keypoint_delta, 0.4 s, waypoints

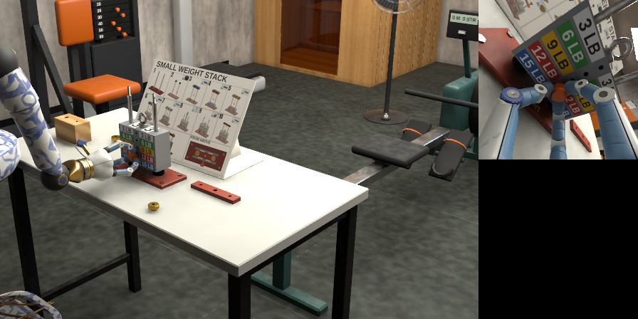R -312 708 1711, 67 9 74, 67 -50 -54, 18, tips 0 -16 146, 16 9 146, -13 8 146. Base. Camera 773, 0 39 92, 100 0 0

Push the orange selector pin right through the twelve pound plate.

R499500501499503502505498496t500497500i503502500m498502500 B500500500
